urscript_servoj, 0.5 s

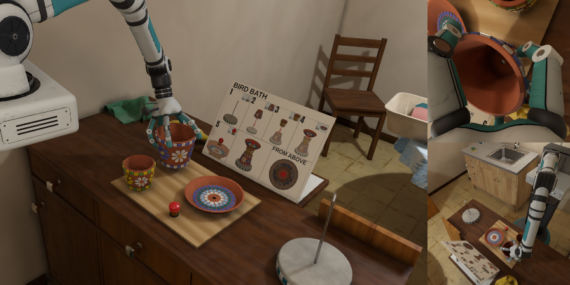R joints -26 72 73 -26 50 -5, 602 168 914, -4 -40 -92, 64 70 -33, 125, tips 0 -95 142, 55 -14 147, 30 44 146, -35 53 146, -95 -28 140. Torso joints 920. Base. Camera -113 -769 1591, 61 62 -50, 74 -66 8
servoj([-0.4494, 1.2626, 1.2739, -0.4547, 0.8812, -0.0796])
rq_move(53)
set_thumb([0.000, -0.095, 0.142])
set_index([0.055, -0.014, 0.147])
set_middle([0.030, 0.044, 0.146])
set_ring([-0.035, 0.053, 0.146])
set_little([-0.095, -0.028, 0.140])
set_torso([0.920])
set_base([0.000, 0.000, 0.0000])

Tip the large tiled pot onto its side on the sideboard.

servoj([-0.4277, 1.1007, 1.4610, -0.1925, 0.7595, -0.4665])
rq_move(77)
set_thumb([0.000, -0.049, 0.148])
set_index([0.010, -0.004, 0.131])
set_middle([0.004, 0.005, 0.127])
set_ring([-0.009, 0.008, 0.131])
set_little([-0.048, -0.016, 0.150])
set_base([0.000, 0.000, -0.0002])
